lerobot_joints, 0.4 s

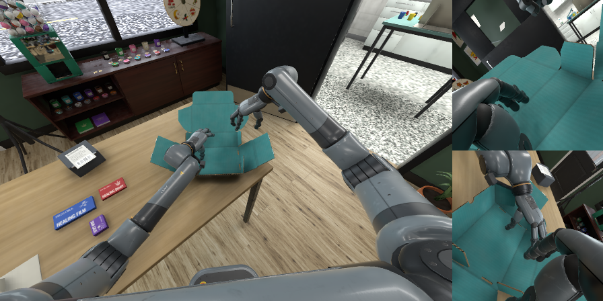R joints 44 39 -28 90 74 -82 -46, 632 -149 179, 12 -11 -99, 14 99 -9, 69, tips 24 15 124, 28 96 126, 6 107 124, -15 74 121. L joints 18 15 -34 84 6 -28 19, 659 34 41, 40 -21 -89, -79 40 -46, 96, tips 17 15 120, 29 -106 123, 6 -107 124, -18 -107 121. Torso joints 691. Base. Head -6 50. Camera 126 -7 641, 63 -6 -77, -10 -100 0
{"right_j1.pos": 44.3, "right_j2.pos": 39.1, "right_j3.pos": -27.8, "right_j4.pos": 90.0, "right_j5.pos": 73.8, "right_j6.pos": -82.4, "right_j7.pos": -46.0, "right_grip.pos": 72, "right_thumb_x.pos": 24.3, "right_thumb_y.pos": 15.4, "right_thumb_z.pos": 123.8, "right_index_x.pos": 28.0, "right_index_y.pos": 95.8, "right_index_z.pos": 126.5, "right_middle_x.pos": 5.6, "right_middle_y.pos": 107.0, "right_middle_z.pos": 124.5, "right_ring_x.pos": -15.0, "right_ring_y.pos": 74.4, "right_ring_z.pos": 120.9, "left_j1.pos": 18.0, "left_j2.pos": 15.1, "left_j3.pos": -33.9, "left_j4.pos": 84.3, "left_j5.pos": 5.6, "left_j6.pos": -27.5, "left_j7.pos": 19.3, "left_grip.pos": 100, "left_thumb_x.pos": 16.7, "left_thumb_y.pos": 15.2, "left_thumb_z.pos": 119.9, "left_index_x.pos": 29.1, "left_index_y.pos": -106.3, "left_index_z.pos": 123.0, "left_middle_x.pos": 5.6, "left_middle_y.pos": -106.9, "left_middle_z.pos": 124.3, "left_ring_x.pos": -18.0, "left_ring_y.pos": -107.2, "left_ring_z.pos": 121.2, "t1.pos": 691.4, "forward.pos": 0.0, "left.pos": 0.0, "turn_left.pos": 0.0, "pan.pos": -5.6, "tilt.pos": 50.4}

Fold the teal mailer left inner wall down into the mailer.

{"right_j1.pos": 48.2, "right_j2.pos": 32.6, "right_j3.pos": -33.1, "right_j4.pos": 76.5, "right_j5.pos": 72.3, "right_j6.pos": -78.6, "right_j7.pos": -55.6, "right_grip.pos": 72, "right_thumb_x.pos": 24.4, "right_thumb_y.pos": 14.9, "right_thumb_z.pos": 123.9, "right_index_x.pos": 28.8, "right_index_y.pos": 99.6, "right_index_z.pos": 125.3, "right_middle_x.pos": 5.6, "right_middle_y.pos": 107.0, "right_middle_z.pos": 124.4, "right_ring_x.pos": -15.2, "right_ring_y.pos": 74.4, "right_ring_z.pos": 120.9, "left_j1.pos": 17.7, "left_j2.pos": 14.8, "left_j3.pos": -33.8, "left_j4.pos": 83.5, "left_j5.pos": 5.3, "left_j6.pos": -26.5, "left_j7.pos": 19.2, "left_grip.pos": 100, "left_thumb_x.pos": 17.5, "left_thumb_y.pos": 17.2, "left_thumb_z.pos": 118.9, "left_index_x.pos": 29.1, "left_index_y.pos": -106.3, "left_index_z.pos": 123.0, "left_middle_x.pos": 5.6, "left_middle_y.pos": -106.8, "left_middle_z.pos": 124.3, "left_ring_x.pos": -18.4, "left_ring_y.pos": -107.2, "left_ring_z.pos": 121.2, "t1.pos": 691.2, "forward.pos": 0.0, "left.pos": 0.0, "turn_left.pos": 0.0, "pan.pos": -5.6, "tilt.pos": 50.4}
